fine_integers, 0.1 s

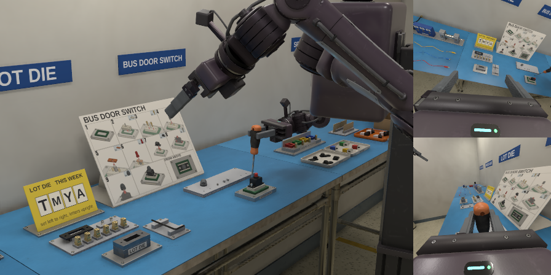R 406 -259 1073, 47 88 -5, 88 -47 0, 33. L 255 462 1328, 73 -22 -64, -16 -97 16, 110. Base. Camera -199 1287 1510, 44 -86 -26, -89 -46 0
40622,-25907,107296,-16056,-9735,-15236,3316,25460,46227,132792,26657,-1181,12082,11000,0,0,0

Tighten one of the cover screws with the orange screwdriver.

40536,-25962,106952,-17571,-10629,-14022,3019,25490,46195,132817,26657,-1185,12089,11000,-7,-6,0
